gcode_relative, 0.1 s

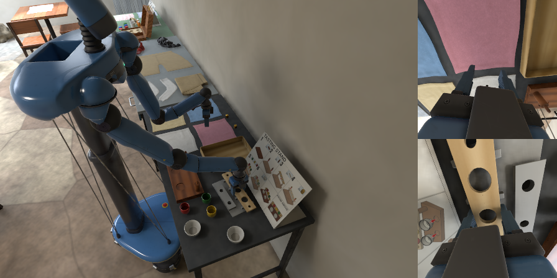R 615 -137 844, 1 0 -100, -90 -43 0, 55. L 446 346 954, 0 0 -100, 0 -100 0, 56. Base. Camera 481 -965 2015, -1 73 -68, 100 -1 -3

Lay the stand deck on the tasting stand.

T1 G91 G1 X0.0 Y0.0 Z2.0 A0.0 B0.0 C0.0 S45.3
